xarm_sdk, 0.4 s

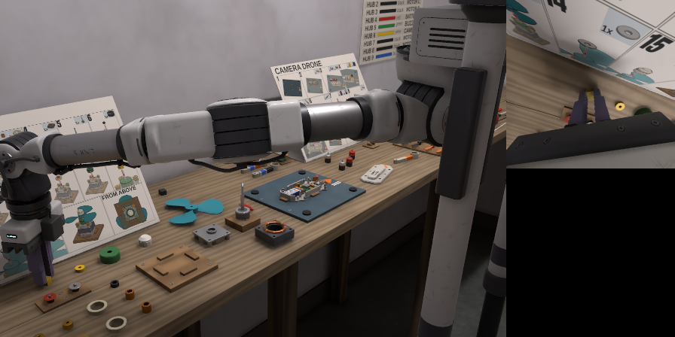R 660 541 21, 0 -1 -100, 57 -82 0, 13. Base. Camera -121 801 504, 66 -66 -36, -71 -70 0
arm.set_servo_cartesian([660.1, 541.2, 20.5, 179.9, 0.4, 34.5])
arm.set_gripper_position(102)
base.move(0.0, 0.0, 0.0)

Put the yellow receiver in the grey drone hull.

arm.set_servo_cartesian([659.4, 536.2, 58.4, 179.9, 0.4, 34.5])
arm.set_gripper_position(71)
base.move(-0.1, 0.0, 0.0)
